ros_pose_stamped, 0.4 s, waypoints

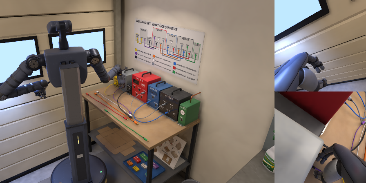R 429 -607 898, 43 1 -90, -88 -22 -42, 23, tips 15 28 124, 24 66 126, 6 66 125, -10 41 66, -22 39 60. L 289 200 986, 16 -11 -98, -86 -50 -9, 23, tips 15 -27 125, 24 -66 126, 7 -66 125, -10 -40 66, -22 -40 59. Base. Camera -1673 206 1938, 81 -39 -44, -42 -91 3
right_pose: {position: {x: 0.4289, y: -0.6074, z: 0.8980}, orientation: {x: -0.762, y: 0.610, z: -0.168, w: 0.141}}
right_gripper: {position: 0.0229}
right_thumb: {thumb_x: 0.0150, thumb_y: 0.0279, thumb_z: 0.1244}
right_index: {index_x: 0.0243, index_y: 0.0658, index_z: 0.1257}
right_middle: {middle_x: 0.0062, middle_y: 0.0659, middle_z: 0.1254}
right_ring: {ring_x: -0.0097, ring_y: 0.0407, ring_z: 0.0661}
right_little: {little_x: -0.0215, little_y: 0.0389, little_z: 0.0595}
left_pose: {position: {x: 0.2894, y: 0.2004, z: 0.9856}, orientation: {x: 0.860, y: -0.501, z: 0.098, w: 0.007}}
left_gripper: {position: 0.0235}
left_thumb: {thumb_x: 0.0149, thumb_y: -0.0275, thumb_z: 0.1246}
left_index: {index_x: 0.0241, index_y: -0.0662, index_z: 0.1258}
left_middle: {middle_x: 0.0067, middle_y: -0.0657, middle_z: 0.1253}
left_ring: {ring_x: -0.0098, ring_y: -0.0403, ring_z: 0.0662}
left_little: {little_x: -0.0217, little_y: -0.0395, little_z: 0.0594}
base: {forward: 0.0000, left: 0.0000, turn_left: 0.000}

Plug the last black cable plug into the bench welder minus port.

right_pose: {position: {x: 0.3899, y: -0.4985, z: 0.9214}, orientation: {x: -0.888, y: 0.426, z: -0.117, w: 0.128}}
right_gripper: {position: 0.0231}
right_thumb: {thumb_x: 0.0151, thumb_y: 0.0279, thumb_z: 0.1244}
right_index: {index_x: 0.0243, index_y: 0.0654, index_z: 0.1257}
right_middle: {middle_x: 0.0066, middle_y: 0.0659, middle_z: 0.1254}
right_ring: {ring_x: -0.0097, ring_y: 0.0409, ring_z: 0.0655}
right_little: {little_x: -0.0213, little_y: 0.0389, little_z: 0.0597}
left_pose: {position: {x: 0.2894, y: 0.2007, z: 0.9856}, orientation: {x: 0.860, y: -0.501, z: 0.098, w: 0.007}}
left_gripper: {position: 0.0240}
left_thumb: {thumb_x: 0.0151, thumb_y: -0.0275, thumb_z: 0.1245}
left_index: {index_x: 0.0241, index_y: -0.0663, index_z: 0.1258}
left_ring: {ring_x: -0.0098, ring_y: -0.0398, ring_z: 0.0660}
left_little: {little_x: -0.0216, little_y: -0.0395, little_z: 0.0595}
